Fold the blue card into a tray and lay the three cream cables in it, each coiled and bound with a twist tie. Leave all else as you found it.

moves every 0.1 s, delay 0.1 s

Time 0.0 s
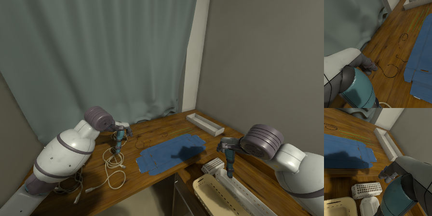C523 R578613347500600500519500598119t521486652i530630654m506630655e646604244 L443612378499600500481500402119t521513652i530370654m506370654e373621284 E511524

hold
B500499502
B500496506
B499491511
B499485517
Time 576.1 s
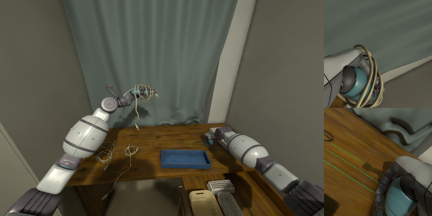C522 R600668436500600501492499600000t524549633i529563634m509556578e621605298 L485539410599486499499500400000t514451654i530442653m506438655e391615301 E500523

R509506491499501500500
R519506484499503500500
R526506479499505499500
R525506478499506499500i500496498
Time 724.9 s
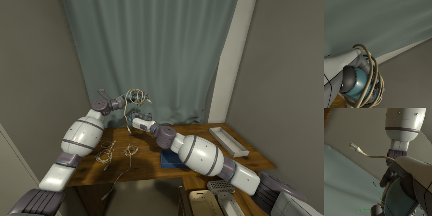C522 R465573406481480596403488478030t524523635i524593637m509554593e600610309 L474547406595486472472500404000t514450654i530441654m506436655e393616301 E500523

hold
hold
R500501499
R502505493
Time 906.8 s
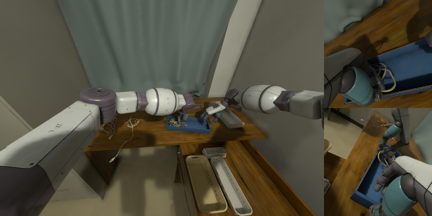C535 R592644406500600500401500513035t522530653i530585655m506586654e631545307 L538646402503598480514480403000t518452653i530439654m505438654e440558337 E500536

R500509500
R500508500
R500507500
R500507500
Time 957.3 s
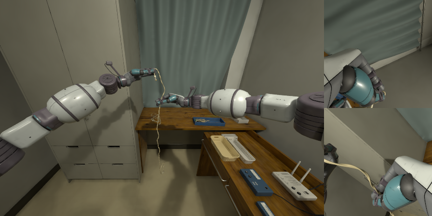C522 R495559418407516466466500594000t521551654i530563655m506560654e614534318 L486513418598483491491500400000t521456654i529437655m507441654e371565308 E500523

hold
hold
hold
R487495478502500495500e503473493 L488506506501500508500
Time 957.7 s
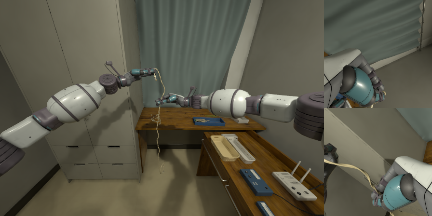C522 R495559418407516466466500594000t521551654i530563655m506560654e614534318 L486513418598483491491500400000t521456654i529437655m507441654e371565308 E500523

R474491457504500489500 L477513513502500516500
R466482447505500486500 L471514515502499519500
R466483449505500485500 L477521514501499518500
R471476461506500483500 L491525516501499514500
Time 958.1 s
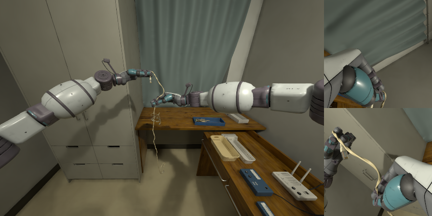C522 R486556404410528467466500594000t520551654i530563655m506560654e616520313 L479518422600500491491500400000t521456654i529437655m507441654e369559308 E500523

R476470473506499482500 L504530518501500511500e508494507
R477467480506499482500 L514533518501500509500
R473465483506500482500 L521533515501500507500
R469466486506501484500 L526528511501498505500
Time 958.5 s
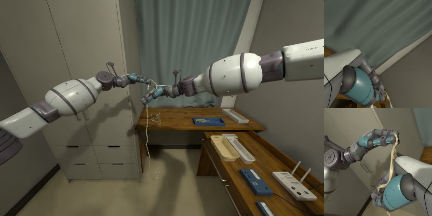C522 R475546391419551471466500594000t520552654i530563655m506558653e606490305 L478530429598517491491500400000t521456654i529437655m507441654e372556311 E500523

R469490495501500497500e463474497 L525506502501494498500
R474519506496499511500e497532528 L521481494501490491500
R487540517493499518500e521570544 L516470490500490484500
R499540524493500521500e528580541 L510464489499493480500
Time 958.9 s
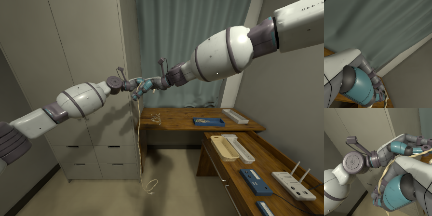C522 R465540388424559472466501594000t520552654i530563655m506558653e593478305 L487535432598517496496501400000t521456654i529437655m507441654e376556314 E500523

R504541524493501521500e525583535 L502464484499496478500
R503540523493501520500e517579529 L496461478499499478500
R502539526494502518500e509577525 L493461472500503480500
R502541533495503515500t503523491e501574522 L494462467500507484500
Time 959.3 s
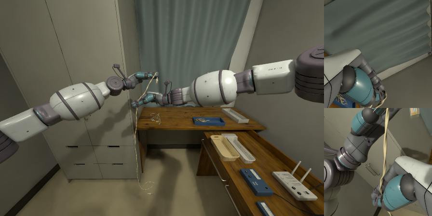C522 R462557397410530467466501594000t521552654i530563655m506558653e599508318 L489517424599486505505499400000t521456654i529437655m507441654e369556308 E500523

R505541543496505512500m500496498 L495466463500511489500
R506539549497506509500 L497469459501514493500
R506532552498508507500 L496476454502514497500e495520493
R506522554499511505500 L494482450503513501500e489511488
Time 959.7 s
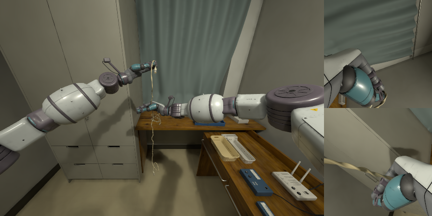C522 R463572414405513471470501596000t521552654i530563655m506558653e597534326 L488502409595469492492499400000t521456654i529437655m507441654e368566306 E500523

R506513556500514503500 L492488446503512504500e485506484
R506504557500515501500 L493494444503512505500e483504482
R507504546500513500500 L494500457502509505500
R504503524 L497502479501505503500
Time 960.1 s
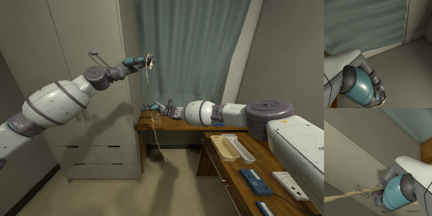C522 R466578437401509486486500599000t520552654i530563655m506558653e587545331 L485496387593473476476502403000t521456654i529437655m507441654e362568300 E500523

R503502508500504501500
hold
R502502501
R500499500500500500500 L500500499500501500500
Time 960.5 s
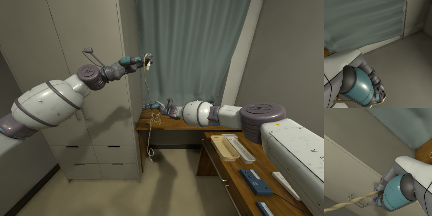C522 R467578443401509493493500600000t520552654i530563655m506558653e585548332 L484496381593475472472502404000t521456654i529437655m507441654e360568298 E500523

L499500499
hold
hold
hold
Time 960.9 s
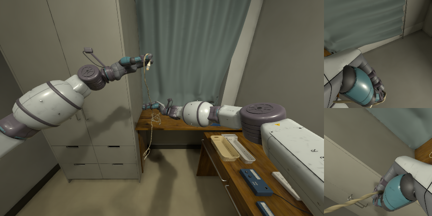C522 R467578444401509493493500600000t520552654i530563655m506558653e585548332 L484497381593475471471502404000t521456654i529437655m507441654e360569298 E500523

hold
R500500500
hold
hold
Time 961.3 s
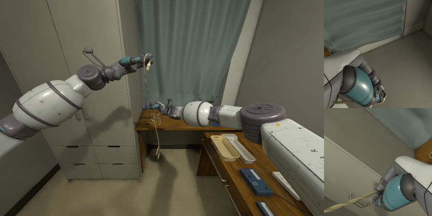C522 R467578444401509493493500600000t520552654i530563655m506558653e585548332 L485497381593476471471502404000t521456654i529437655m507441654e360569298 E500523

hold
hold
hold
hold
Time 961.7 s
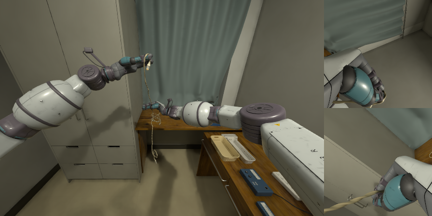C522 R467579444401509493493500600000t520552654i530563655m506558653e585548332 L485497381593475471471502404000t521456654i529437655m507441654e360569298 E500523

hold
hold
hold
hold
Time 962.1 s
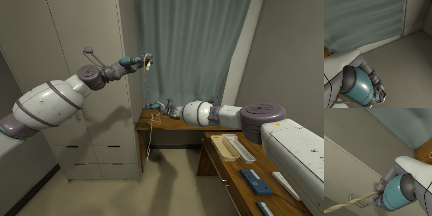C522 R467578444401509493493500600000t520552654i530563655m506558653e585548332 L485497381593475471471502404000t521456654i529437655m507441654e360569298 E500523

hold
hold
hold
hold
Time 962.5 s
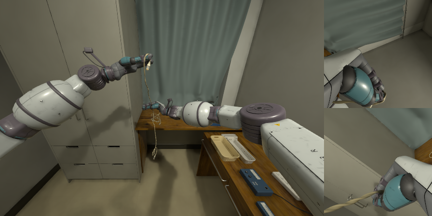C522 R467578444401509493493500600000t520552654i530563655m506558653e585548332 L485497381593476471471502404000t521456654i529437655m507441654e360569298 E500523

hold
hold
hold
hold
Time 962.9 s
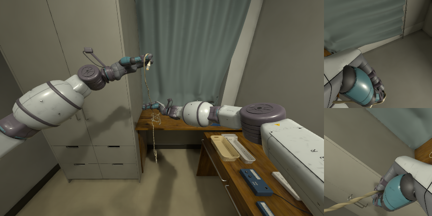C522 R467578444401509493493500600000t520552654i530563655m506558653e585548332 L485497381593476471471502404000t521456654i529437655m507441654e360569298 E500523

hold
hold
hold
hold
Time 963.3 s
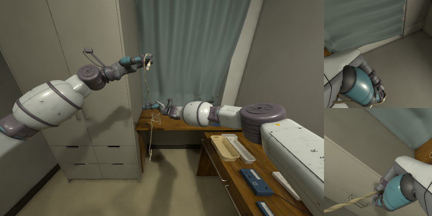C522 R467578444401509493493500600000t520552654i530563655m506558653e585548332 L485497381593476471471502404000t521456654i529437655m507441654e360569298 E500523

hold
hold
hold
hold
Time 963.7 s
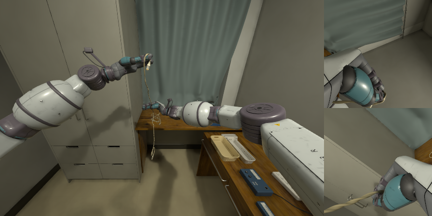C522 R467578444401509493493500600000t520552654i530563655m506558653e585548332 L485497381593476471471502404000t521456654i529437655m507441654e360569298 E500523

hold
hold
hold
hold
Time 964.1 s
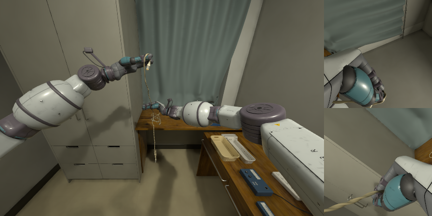C522 R467578444401509493493500600000t520552654i530563655m506558653e585548332 L485497381593476471471502404000t521456654i529437655m507441654e360569298 E500523

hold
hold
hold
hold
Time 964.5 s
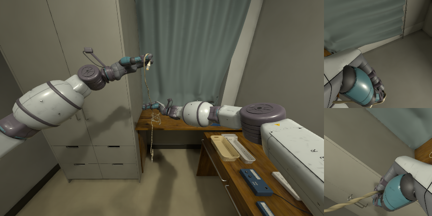C522 R467578444401509493493500600000t520552654i530563655m506558653e585548332 L485497381593476471471502404000t521456654i529437655m507441654e360569298 E500523

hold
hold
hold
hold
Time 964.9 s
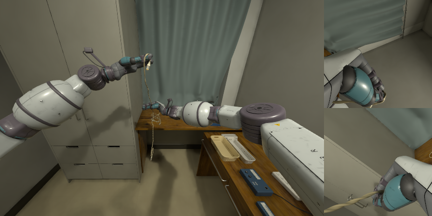C522 R467578444401509493493500600000t520552654i530563655m506558653e585548332 L485497381593476471471502404000t521456654i529437655m507441654e360569298 E500523

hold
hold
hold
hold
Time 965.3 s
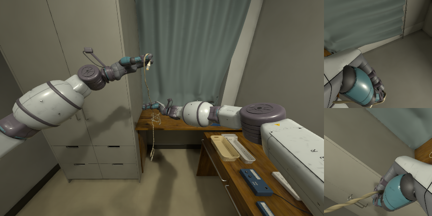C522 R467578444401509493493500600000t520552654i530563655m506558653e585548332 L485497381593476471471502404000t521456654i529437655m507441654e360569298 E500523

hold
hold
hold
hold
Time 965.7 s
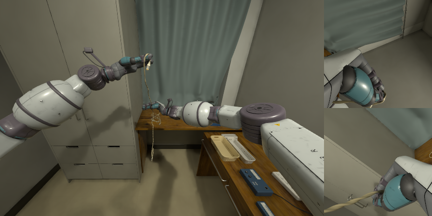C522 R467578444401509493493500600000t520552654i530563655m506558653e585548332 L485497381593475471471502404000t521456654i529437655m507441654e360569298 E500523

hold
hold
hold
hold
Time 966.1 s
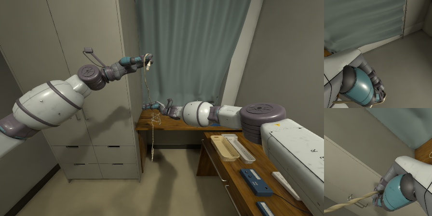C522 R467578444401509493493500600000t520552654i530563655m506558653e585548332 L485497381593476471471502404000t521456654i529437655m507441654e360569298 E500523

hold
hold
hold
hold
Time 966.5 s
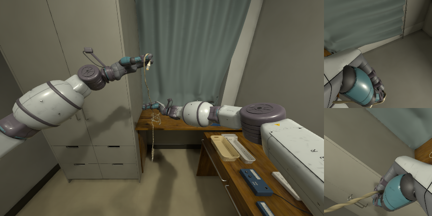C522 R467578444401509493493500600000t520552654i530563655m506558653e585548332 L485497381593476471471502404000t521456654i529437655m507441654e360569298 E500523

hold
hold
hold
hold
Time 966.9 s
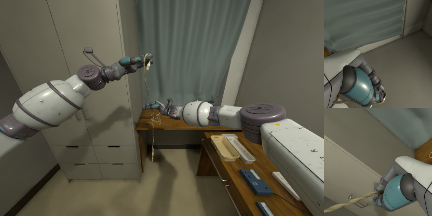C522 R467578444401509493493500600000t520552654i530563655m506558653e585548332 L485497381593476471471502404000t521456654i529437655m507441654e360569298 E500523

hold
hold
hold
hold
